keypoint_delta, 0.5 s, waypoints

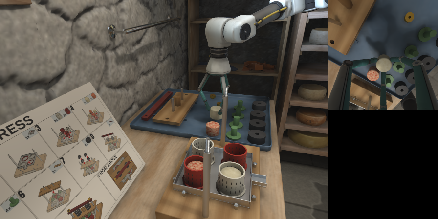R 180 379 766, 0 100 0, 95 0 -30, 45, tips 0 -27 199, 26 16 199, -26 15 199. Base. Camera 453, -3 43 90, 100 6 0

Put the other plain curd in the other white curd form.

R420422366516499499486499502t500505499i493495498m506496498 B500500500
